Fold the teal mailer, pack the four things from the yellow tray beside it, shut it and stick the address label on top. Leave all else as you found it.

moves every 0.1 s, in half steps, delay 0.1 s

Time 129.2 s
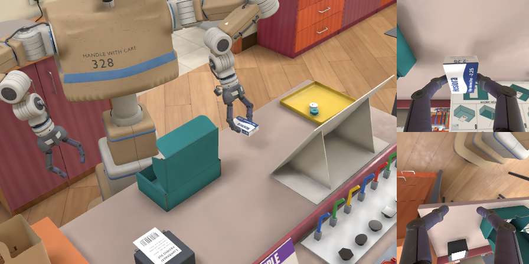C536 R390731525534594496570478567054t500464646i500535647e315661538 L521732571528592473570500571046t500530646i500467646e540638609

L362492495500508502500e373458395
L373494481500506500500e367460414
L389496456500504500500e385482436
L399498429e402500450
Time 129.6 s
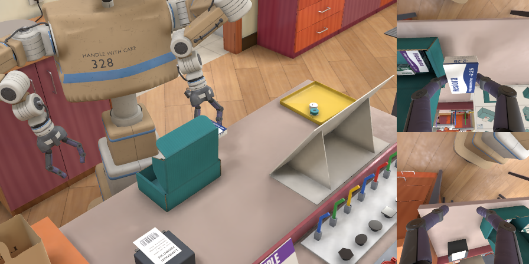C536 R390731525534594496570477567054t500464646i500535647e315661538 L495731566527592471573499568046t500530646i500467646e514631590

L405498418e413514459
L422508404e426528464
L441518391e435540468
L473544416e465558472
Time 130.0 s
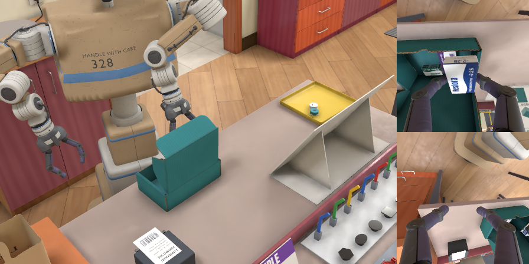C536 R390731525534594496570477567054t500464646i500535647e315661538 L479732549527592472573499568046t500530646i500467646e500633584

L499566457
L511568486
L509554498
L503534503
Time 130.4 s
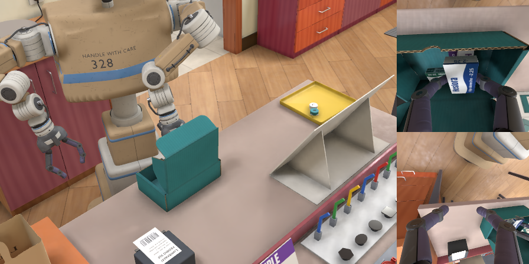C536 R390731525534594496570477568054t500464646i500535647e315661538 L478745540527592472573499568046t500530646i500467646e495645579

L501522504
L503510503
hold
hold
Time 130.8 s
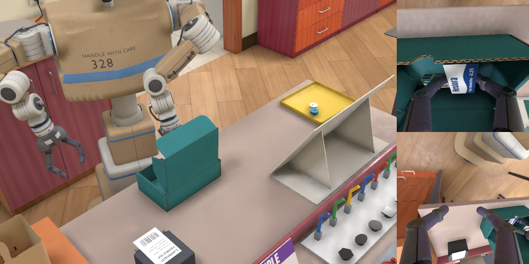C536 R390731525534594496570477567054t500464646i500535647e315661538 L478749540527592471574500568046t500530646i500467646e495649579

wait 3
L503498503
L505498503
hold
hold
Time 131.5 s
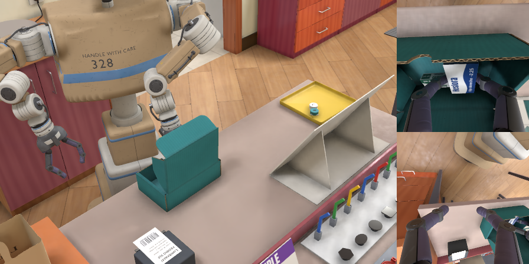C536 R390731525534594496570477567054t500464646i500535647e315661538 L478749540527592471574500568046t500530646i500467646e495649579

hold
L502498502t500495499i500508499
Lt500501500i500501500
L500500502t500502500i500498500
L500494502t500504500i500496500
L500468502i500496500
L501438506
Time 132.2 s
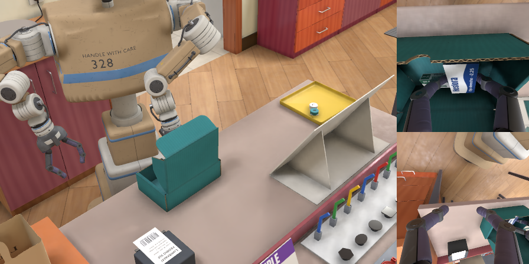C536 R390731525534594496570477567054t500464646i500535647e315661538 L478749540527592471574500568051t500533646i500465647e495649579

L497420526500504500500t500503500i500499500
L499416551500508500500e521428525
L526438581500512500500
L560468603502516500500
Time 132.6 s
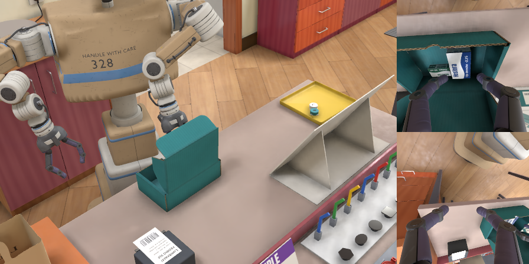C536 R390731525534594496570477568054t500464646i500535647e315661538 L478733546525592469576500565057t500537646i500463647e501635584

L586490606502518500500
L596498596502518500500
L605500574502518500500
L611502546502518500500e629514595
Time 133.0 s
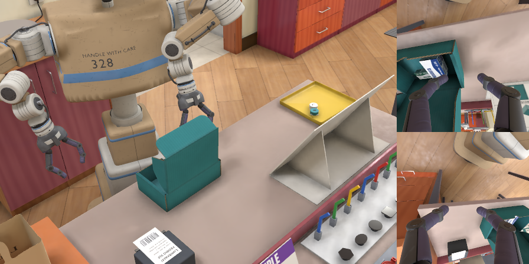C536 R390731525534594496570477568054t500464646i500535647e315661538 L495731565521592467584501554057t500537646i500463647e524633595

L623502516500516498500
L633504502500514498500e628554638
L627506519500516500500e605566649
L617506547500518500500e583572665
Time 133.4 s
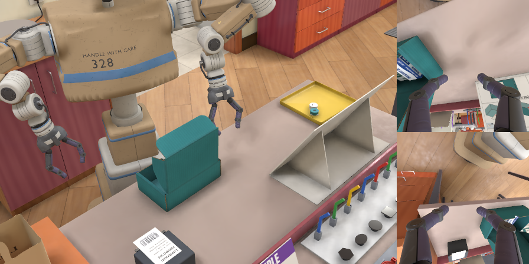C536 R390731525534594496570477568054t500464646i500535647e315661538 L517732568517592465589501546057t500537646i500463647e544638614

L607504572500520498500e557570674
L605504584500520498500
L602504587498520498500
L598506586498520498500
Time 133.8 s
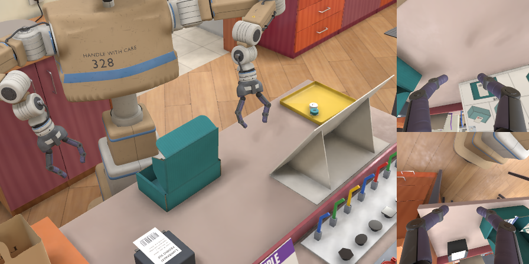C536 R390731525534594496570477568054t500464646i500535647e315661538 L542734582512592463595501532057t500537646i500463647e556656659

L598506586500520498500
L595504584500520498500
L598504586500520498500
L594506586502520498500
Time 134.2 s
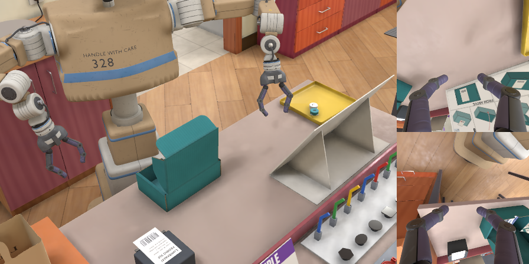C536 R390731525534594496570477568054t500464646i500535647e315661538 L562735599506592461598501518057t500537646i500463647e550668681

L598504586502520498500e486500528
L598504585500520498500e495480513
L597506582500520498500
L593514579500520498500
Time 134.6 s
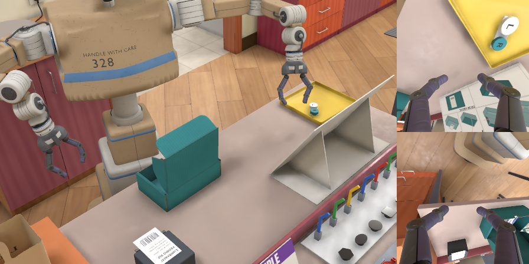C536 R390731525534594496570477568054t500464646i500535647e315661538 L582737617500592460600501504057t500537646i500463647e548666685

L592532579500520498500
L581546571503518497500
L554532546
L521510517503504497500
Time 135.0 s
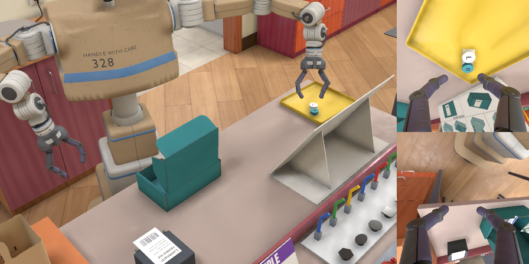C536 R391731525534594496570478567054t500464646i500535647e315661538 L600744632495592460600501491057t500537646i500463647e553663673

hold
hold
hold
hold
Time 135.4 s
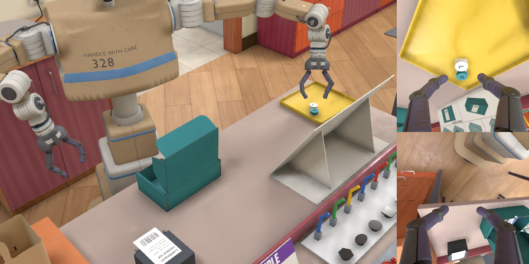C536 R390731525534594496570477568054t500464646i500535647e315661538 L601745633496592461600501491057t500537646i500463647e553663673

L497498497
hold
L496496499
hold
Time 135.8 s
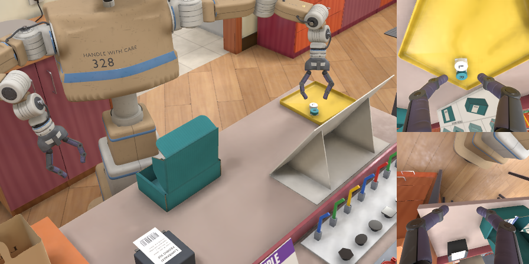C536 R390731525534594496570478568054t500464646i500535647e315661538 L601745633496592461600500491057t500537646i500463647e553663673

hold
L494502501t500495500i500505500
L492508500498502500500
L491514502i500505500
L493516503500502498500t500498500i500504499
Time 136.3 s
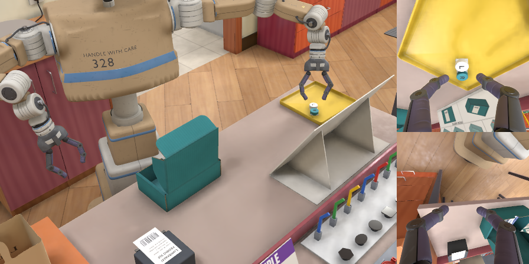C536 R390731525534594496570478568054t500464646i500535647e315661538 L601746632496592461599500490050t500533646i500466647e553664674

L496520501t500494499i500510498
L496522501t500499500i500501500
L498526502
L498528502t500503501
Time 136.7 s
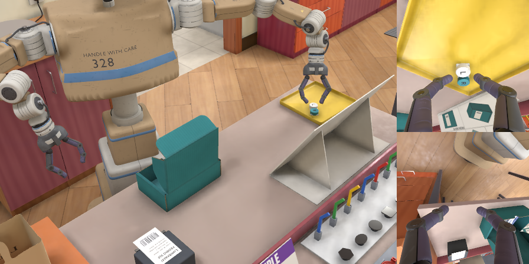C536 R390731525534594496570478568054t500464646i500535647e315661538 L600751632496592461599500489041t500530645i500472646e553664673

L496518501
hold
L498498502
hold
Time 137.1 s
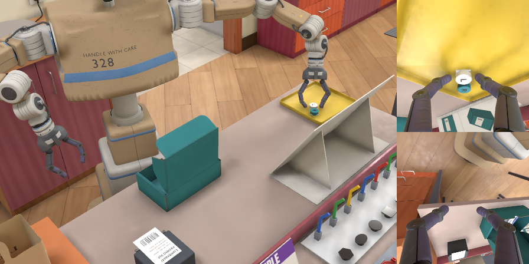C536 R390731525534594496570478568054t500464646i500535647e315661538 L600755632496592461599500489045t500532646i500470646e553664673

Lt500495500i500504501
hold
Lt500495500
Lt500495500i500505500
L500498502500500500500t500495500i500506500
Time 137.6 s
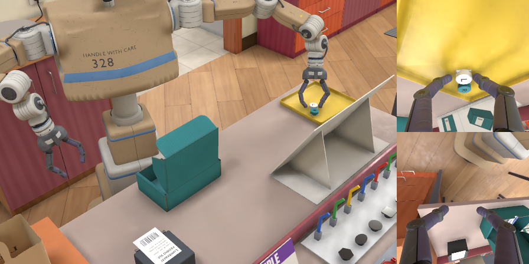C536 R390731525534594496570477568054t500464646i500535647e315661538 L600755632496592461599500489038t500526646i500471647e553664673

Lt500495500
Lt500495500i500506500
L498498502t500495500i500506500
Lt500498499i500504499
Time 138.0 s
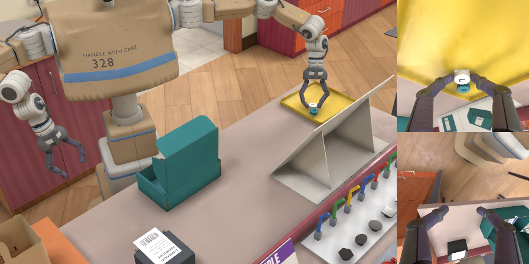C536 R390731525534594496570478568054t500464646i500535647e315661538 L600755632495592461599500489030t500522646i500475647e553664673

Lt500494498i500510497
L498500502t500491496i500515495
Lt500490496i500515495
L498496502t500490497i500516495
L498488502i500515495
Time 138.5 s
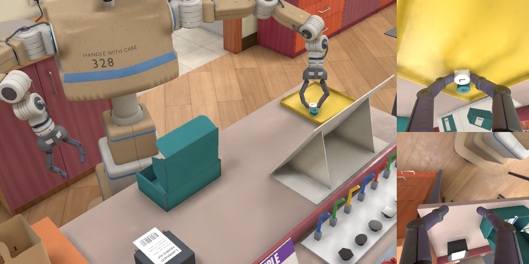C536 R390731525534594496570478567054t500464646i500535647e315661538 L600755632496592461599500489027t500521646i500477646e553664673

L500476502
L498450502t500493498i500511497
L498434502t500496499i500507499
L496450501t500495498i500508498
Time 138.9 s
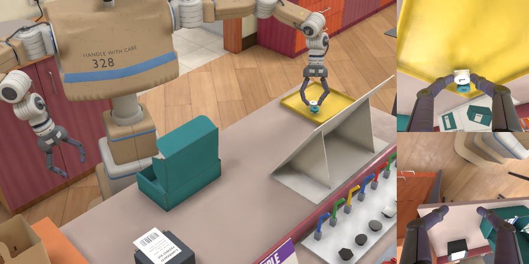C536 R391731525534594496570478568054t500464646i500535647e315661538 L601750633496592461599500489027t500521646i500477646e553664674

L496478501t500494498i500510497
Lt500495499i500508498
hold
Li500507498
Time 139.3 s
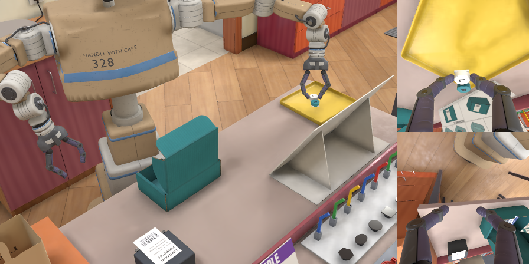C536 R390731525534594496570478567054t500464646i500535647e315661538 L600744632496592461599500489027t500521646i500477647e553663675

hold
Lt500495498
L495494503
hold
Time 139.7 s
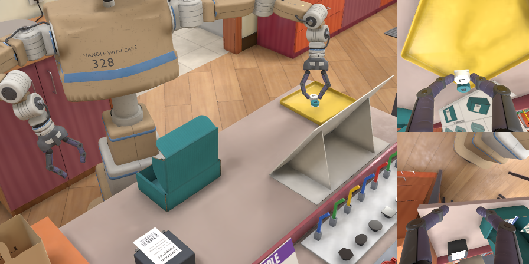C536 R390731525534594496570478568054t500464646i500535647e315661538 L600744633496592461599500489028t500521646i500477647e553663675

L498496502
hold
hold
L460472469500494500500
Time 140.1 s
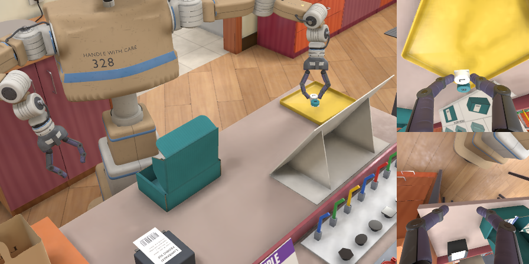C536 R390731525534594496570478567054t500464646i500535647e315661538 L600744633496592461599500489028t500521646i500477647e553663675

L421448438500486500500e472516562
L398446421498482500500
L397468417498482500500t500494498i500509497
L392484411500482502500t500493498i500511497
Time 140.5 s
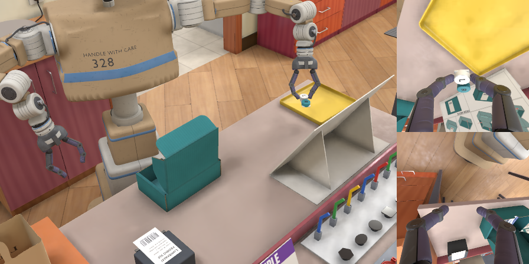C536 R390731525534594496570477567054t500464646i500535647e315661538 L583736618501592461600499500027t500521646i500477647e548666685

L392488411500482502500t500492498i500512497
L388488411498480502500t500491497i500513496
L390490413498480502500t500490497i500514496
L390490413500480502500i500515495
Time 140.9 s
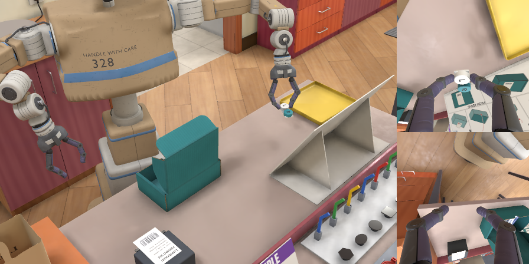C536 R390731525534594496570478567054t500464646i500535647e315661538 L564735602506592461599499513027t500521646i500477647e549665683

L392490413500482502500
L392488413498482502500
L390488411498480502500e519456343
L390488411500480502500e500446318
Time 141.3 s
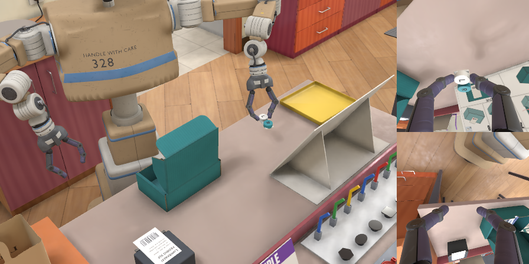C536 R390731525534594496570478567054t500464646i500535647e315661538 L540733582511592462596500527026t500520646i500477646e557658654

L391488415500480502500
L383490436500482502500e447448317
L371488462498484502500e420434327
L365490491498484500500e392432336
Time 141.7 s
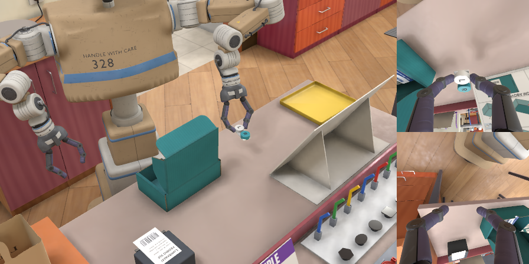C536 R390731525534594496570478567054t500464646i500535647e315661538 L517732569516592464592500539026t500520646i500477646e547645617

L360492503500484500500e366452344
L368496476502482502500e360474372
L386496439500482502500
L393498416500480502500
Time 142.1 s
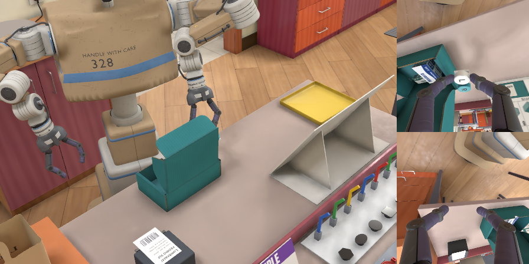C536 R390731525534594496570477567054t500464646i500535647e315661538 L491731563520592466587499550026t500520646i500477646e520638591

L395498406500482502500t500491497i500514496
L394502391500482502500t500490496i500515495
L399506380498482502500
L421512389498482502500
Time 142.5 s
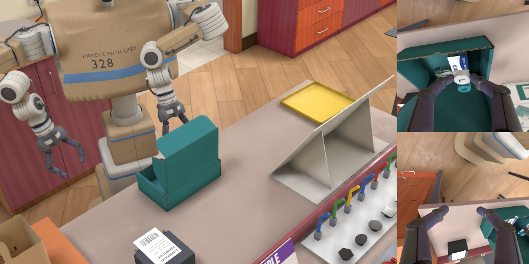C536 R390731525534594496570477567054t500464646i500535647e315661538 L472732545524592469580499560026t500520646i500477646e502641582

L454522408498484502500t500490497
L493546435e445542490
L519566457e481552492
L523566478e497556493
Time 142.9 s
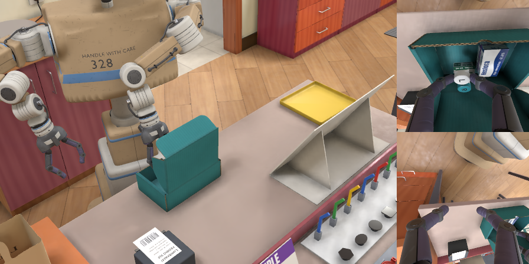C536 R390731525534594496570477567054t500464646i500535647e315661538 L464741527526592472574499567026t500520646i500477646e482651577

Re500500498 L516550493e505552495
L508532502498500500500e503540497
L503518503t500493498i500511497e500524500
L502508502498500500500t500496499i500507498e494510499
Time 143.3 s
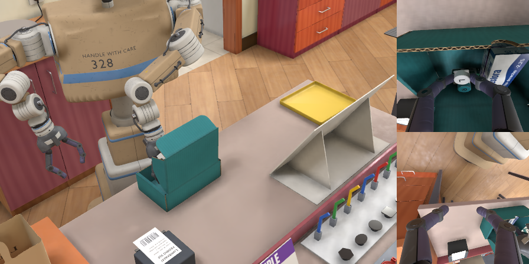C536 R390731525534594496570477568054t500464646i500535647e315661538 L466749525526592471574500567026t500521646i500477646e482659577

L503504503
hold
hold
hold
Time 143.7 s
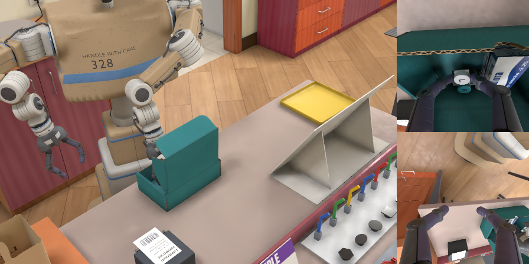C536 R390731525534594496570477567054t500464646i500535647e315661538 L466750525526592471574500567027t500521646i500477647e482659577

hold
L503498505
L505498505
L505498505
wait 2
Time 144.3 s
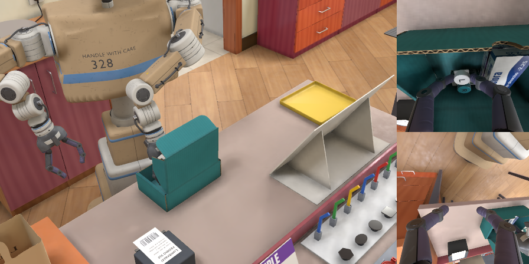C536 R390731525534594496570477567054t500464646i500535647e315661538 L467750526526592471574500567027t500521646i500477647e483659577

Li500507498
Lt500498499i500503499
Lt500501500i500499500
Lt500503500i500498500
L500498502t500504500i500496500
Lt500504500i500496500
Lt500504500i500499500
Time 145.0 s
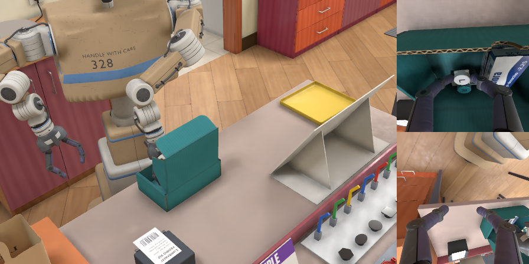C536 R390731525534594496570477567054t500464646i500535647e315661538 L467750525526592471574500567033t500524646i500474647e483659577

hold
hold
hold
hold
L502480502
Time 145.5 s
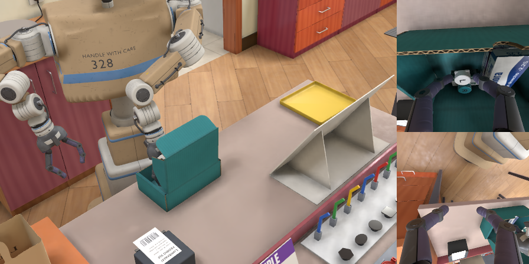C536 R390731525534594496570477567054t500464646i500535647e315661538 L467750525526592471574500567038t500528646i500473647e483659577

L501450504
L488424516
L470410536e492430509
L460424555503514507500e505418513
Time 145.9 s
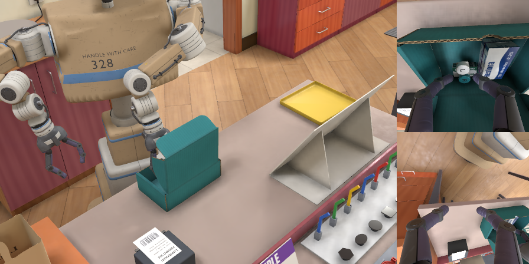C536 R390731525534594496570477568054t500464646i500535647e315661538 L464737528526592470574501567038t500528646i500473647e483650578

L466458562507534516500e542434515
L479482571511548523500
L493492580513554525500
L505494589513558527500
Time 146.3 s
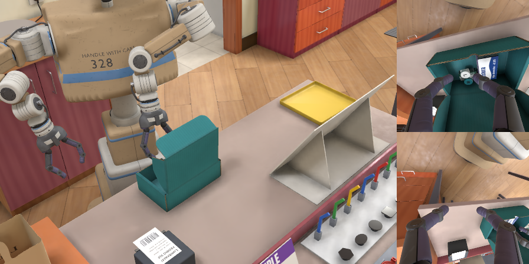C536 R390731525534594496570477567054t500464646i500535647e315661538 L458731540509595470588506547038t500528646i500473647e492640580

L514494597513558527500
L526496606513558527500
L538498610513558527500
L533500585510544521500
